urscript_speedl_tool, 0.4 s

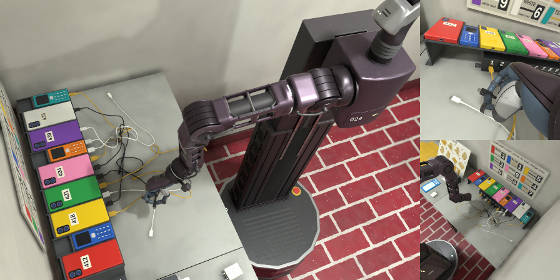R -7 1363 598, -2 90 -43, -100 0 5, 2, tips 15 29 90, 15 48 92, 6 38 52, -9 36 47, -18 35 42. Base. Camera 1450, 11 84 53, 99 -12 0

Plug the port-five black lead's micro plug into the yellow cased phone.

speedl(in_tool([0.012, 0.047, -0.012, -0.29, -0.01, 0.62]), a=5)
rq_move(255)
set_thumb([0.000, 0.000, 0.000])
set_index([0.000, 0.000, 0.000])
set_middle([0.000, 0.000, 0.000])
set_ring([0.000, 0.000, 0.000])
set_little([0.000, 0.000, 0.000])
set_base([0.000, 0.000, 0.000])
